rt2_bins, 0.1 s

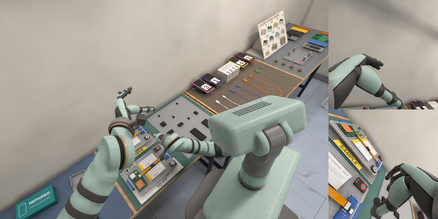R 465 -74 95, 14 -16 -98, 97 -17 17, 33, tips 12 8 92, 13 71 92, 6 37 61. L 392 47 564, 7 -93 -37, -97 2 -24, 81, tips 13 10 103, 18 -89 104, 3 -89 105. Base. Camera 58 286 942, 48 -49 -73, -76 -64 -7

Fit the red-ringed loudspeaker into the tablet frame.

0 121 125 134 138 120 129 150 128 128 128 128 128 128 128 128 128 128 128 128 128 128 128 0 128 128 128 128 128 128 128 128 128 128 128 128
